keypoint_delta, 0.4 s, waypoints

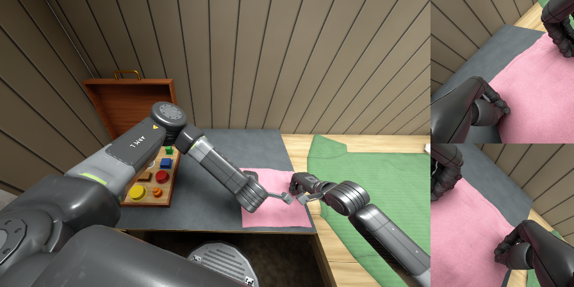R 312 592 261, -2 100 1, -12 -1 99, 0, tips 14 40 126, 21 49 125, 4 54 126, -12 51 121, -28 51 109. L 135 592 268, 3 100 1, -20 1 -98, 0, tips 10 -54 119, 20 -44 124, 4 -70 123, -13 -58 122, -27 -60 109. Base. Head 18 48. Camera 1432, 0 75 66, 100 1 0

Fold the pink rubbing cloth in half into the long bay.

R500493492505501465495498547t501478498i500526499m500522499r499526500l500523500 L500493492492501466508498543t504534505i501469502m500494502r500481500l500483500 B500500500
